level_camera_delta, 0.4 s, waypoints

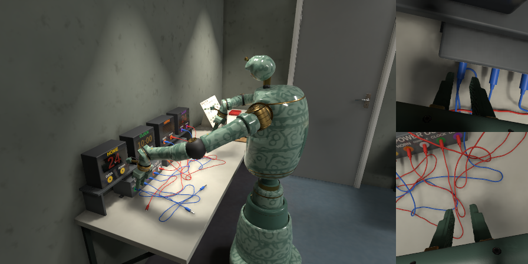R 106 541 1511, -37 91 16, 39 0 92, 26. L -324 684 1056, -28 95 14, 42 -1 91, 26. Base. Camera 753, -1 34 94, 100 2 0

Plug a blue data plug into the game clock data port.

R500500500 L592453496502551503500
